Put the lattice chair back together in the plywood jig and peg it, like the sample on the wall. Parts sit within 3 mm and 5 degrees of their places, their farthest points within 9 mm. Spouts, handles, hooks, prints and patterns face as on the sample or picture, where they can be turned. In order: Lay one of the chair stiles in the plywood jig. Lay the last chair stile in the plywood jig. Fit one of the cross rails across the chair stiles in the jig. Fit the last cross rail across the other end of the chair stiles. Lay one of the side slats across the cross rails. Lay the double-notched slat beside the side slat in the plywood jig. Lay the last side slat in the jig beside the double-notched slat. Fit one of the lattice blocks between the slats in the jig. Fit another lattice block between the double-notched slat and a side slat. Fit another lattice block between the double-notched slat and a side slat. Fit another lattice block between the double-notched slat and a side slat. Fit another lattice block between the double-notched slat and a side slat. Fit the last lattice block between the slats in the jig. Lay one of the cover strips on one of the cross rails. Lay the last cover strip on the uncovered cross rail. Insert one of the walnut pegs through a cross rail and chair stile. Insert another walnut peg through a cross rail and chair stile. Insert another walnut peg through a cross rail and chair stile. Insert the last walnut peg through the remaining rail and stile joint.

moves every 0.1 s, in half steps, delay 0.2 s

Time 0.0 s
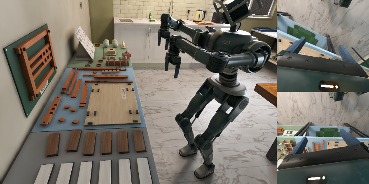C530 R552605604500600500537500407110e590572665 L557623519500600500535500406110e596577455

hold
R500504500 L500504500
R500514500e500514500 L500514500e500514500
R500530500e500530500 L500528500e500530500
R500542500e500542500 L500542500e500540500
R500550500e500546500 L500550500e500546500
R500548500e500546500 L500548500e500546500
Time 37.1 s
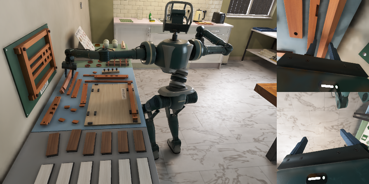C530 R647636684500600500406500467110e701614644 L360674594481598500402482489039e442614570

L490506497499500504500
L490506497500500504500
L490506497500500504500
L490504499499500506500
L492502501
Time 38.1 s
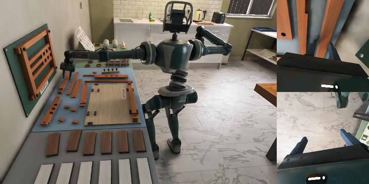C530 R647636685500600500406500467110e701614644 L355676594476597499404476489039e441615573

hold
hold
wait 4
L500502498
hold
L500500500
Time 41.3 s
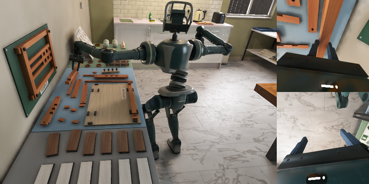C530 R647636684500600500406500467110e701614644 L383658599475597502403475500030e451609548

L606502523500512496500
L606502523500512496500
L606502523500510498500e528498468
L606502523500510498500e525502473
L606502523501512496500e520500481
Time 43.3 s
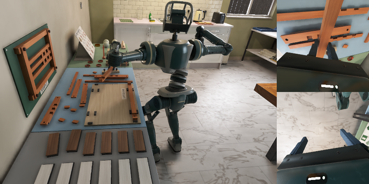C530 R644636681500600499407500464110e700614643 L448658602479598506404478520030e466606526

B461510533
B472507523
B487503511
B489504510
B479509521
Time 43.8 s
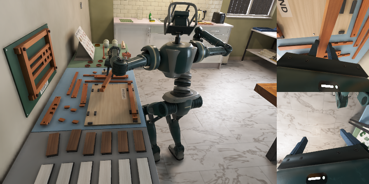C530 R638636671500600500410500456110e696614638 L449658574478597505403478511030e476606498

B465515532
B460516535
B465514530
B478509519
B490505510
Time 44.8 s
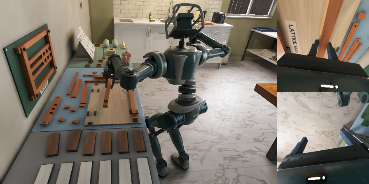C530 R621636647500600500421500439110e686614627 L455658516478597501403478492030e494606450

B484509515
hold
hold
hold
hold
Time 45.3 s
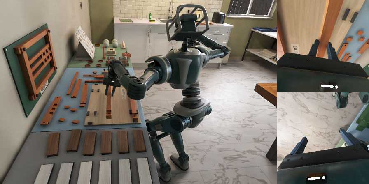C530 R618636643500600500423500436110e682614624 L457658505478597500403478488030e500606436

hold
L490500503500500498500
L477498507501500496500
L451498514503500492500
L426500523502500488500
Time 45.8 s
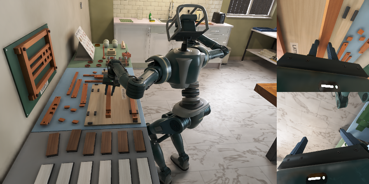C530 R618636642500600500423500436110e682614624 L454658506479598500403479488030e498606437

L411510529502500486500
L409520529504500485500
L426538521504500487500
L447552515503500492500
L473544507
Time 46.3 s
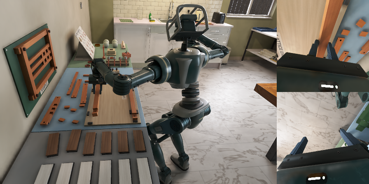C530 R618636642500600500423500436110e682614624 L432665513494600504401494488030e480608448

L490526501
L500510500
hold
hold
hold
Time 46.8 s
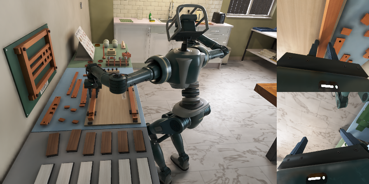C530 R618636642500600500423500436110e682614624 L429670514494600504401495488030e477609451

hold
L498504498498502502500
L498508496499502504500
L500508496498502502500
L499506494498500500500
L500504496498500500500
L500504500498500500500
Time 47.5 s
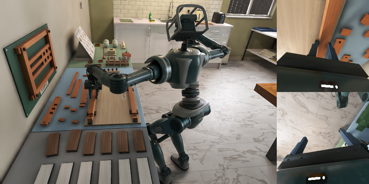C530 R618636642500600500423500436110e682614624 L429672513492600502401493489030e477609450

L496504500
L494502499498500502500
L496504500498500512500
L498506500497500523500
L500508500497500525500
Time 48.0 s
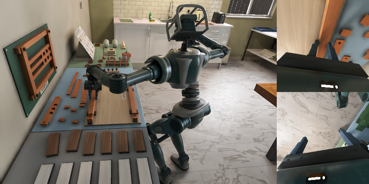C530 R618636642500600500423500436110e682614624 L429673513489599500401489489030e477609451

L502506500498500518500
L502504500499500510500
hold
hold
hold
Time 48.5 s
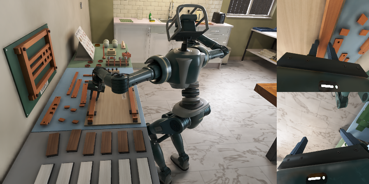C530 R618636642500600500423500436110e682614624 L429674513475597499404475489030e480607448

hold
L500502500500500500510
L500502500500500500506
hold
hold
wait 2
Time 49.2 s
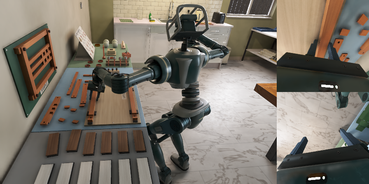C530 R618636642500600500423500436110e682614624 L429674513475597499404475489036e480607448

hold
hold
L500500502
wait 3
L500482500e502508498
L498464498
L487452492
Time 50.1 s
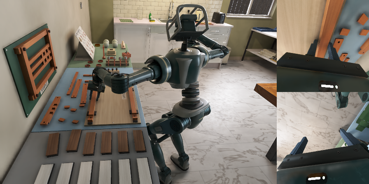C530 R618636642500600500423500436110e682614624 L429673513475597499404475489036e480608448

L470448482498502498500
L444466469
L422488455498500498512
L411498447
L409500445
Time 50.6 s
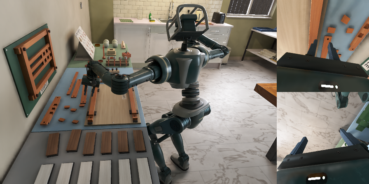C530 R618636642500600500423500436110e682614624 L417663506476597498403476490039e479609449

L409500445498502500500
L407500445498502498500
L407500445
L407502447498500500500
L411500451
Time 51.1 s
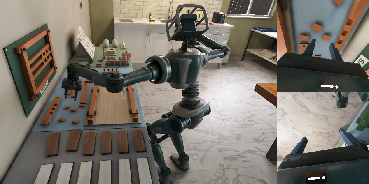C530 R618636642500600500423500436110e682614623 L392663491479598498403478491048e471611457

L418500454498500500500
L430510458
L446524468
L463528478496502502500
L483526490
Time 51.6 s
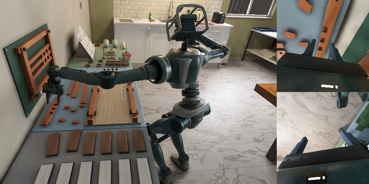C530 R618636642500600500423500436110e682614623 L372665480479598498403479491048e458615476

L494518497
hold
hold
hold
hold
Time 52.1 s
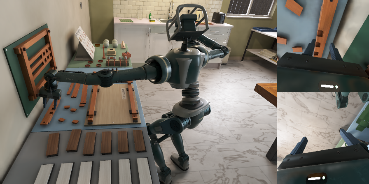C530 R618636642500600500423500436110e682614624 L370669479479598496403478493048e457616481

hold
L500502500502498498500
L500508500
L500522502
L500534498
L500534498
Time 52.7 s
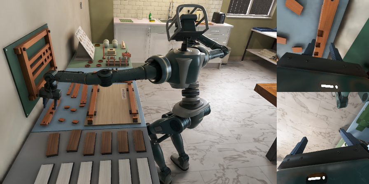C530 R618636642500600500423500436110e682614624 L370673479480598497403479492048e456617482

L500524500
L500512500
L500504500
hold
L500500500500500500477
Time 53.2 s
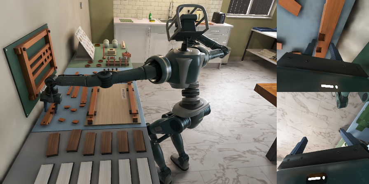C530 R618636642500600500423500436110e682614624 L370677478480598497403479492048e456619483

hold
hold
hold
hold
hold
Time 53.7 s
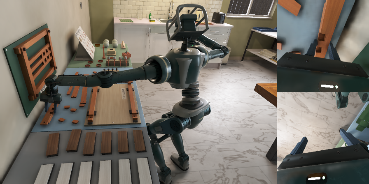C530 R618636642500600500423500436110e682614624 L370677478479598497403479492037e456619483

L500482500
L502462502
L509432509500506500500
L518412518500514500500
L535430538500522500500
L552462558500530500500
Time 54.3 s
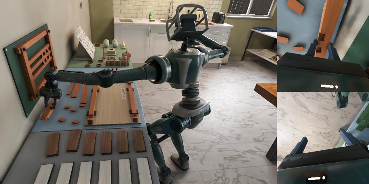C530 R618636642500600500423500436110e682614624 L372664481479598497402479497037e458615477

L563486571500534498500
L572496578501538496500
L573500582501540496500
L570502578500538496500
L554502560500530496500
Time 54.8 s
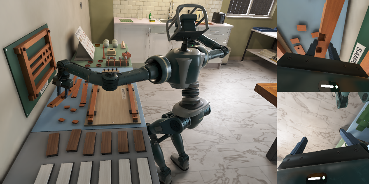C530 R618636642500600500423500436110e682614624 L391658501481598504407480532037e466612463

L533502536502522498500
L514502516502512498500
L505500505
hold
hold
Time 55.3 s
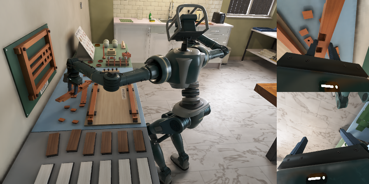C530 R618636642500600500423500436110e682614624 L397659508483598507412482544037e468611461

hold
B501498502
B504495506
B508491513
B511487519
B514483524
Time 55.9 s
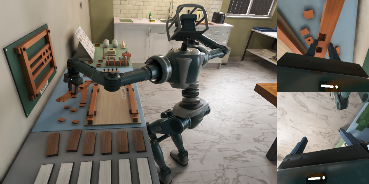C530 R616636646500600500424500435110e681614628 L398659507483598506411482542037e470611461

B517479530
B520475535
B523473539
B525471542
B527468546
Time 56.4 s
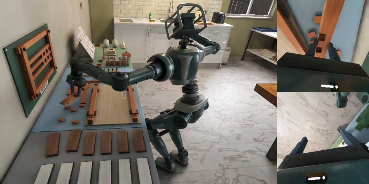C530 R605636664500600500433500426110e672614655 L405659501482598504407482532037e482611464

B529466549
B530465550
B531465551
B531465552
B530465552
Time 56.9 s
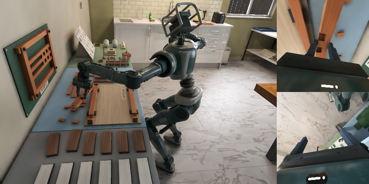C530 R583636691500600500448500415110e651614694 L417659493482598501403482514037e500611471

B530465551
B529466549
B528468547
B525470543
B523472540
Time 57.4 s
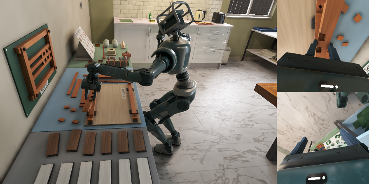C530 R556636713500600500465500406110e622614729 L432659487482598497402482495037e517611481

B521475535
B518479531
B515482526
B511486520
B508490514
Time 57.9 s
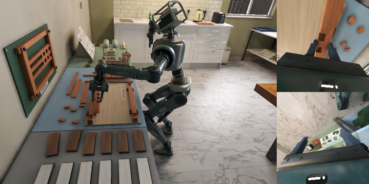C530 R536636725501600500478500403110e599614750 L442659485483598495403482482037e527611490

B505494508
hold
hold
hold
hold
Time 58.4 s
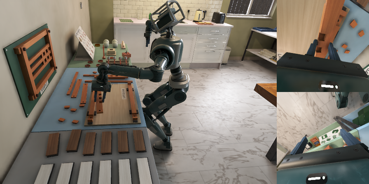C530 R531636728500600500480500402110e593614754 L444659485483598495404482479037e529611492

hold
L501498506500506500500
L502500516500514500500
L504500534500524498500
L504500550500532498500
L503498558500534498500
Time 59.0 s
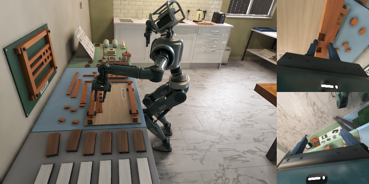C530 R531636728500600500480500402110e593614754 L444659487483598496403482486037e529611492

L505498560500534498500
L506500564500536498500
L504500564500536498500
L504500564500536498500
L506500562500536498500
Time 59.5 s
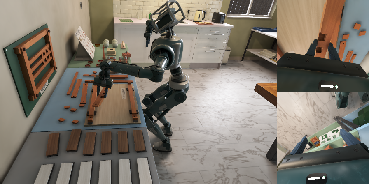C530 R531636728500600500480500402110e593614754 L445659503484599500403484519037e529611492

L506498562500536498500
L506498562500536498500
L504500564500536498500
L504500564500536498500
L506498564498536498500
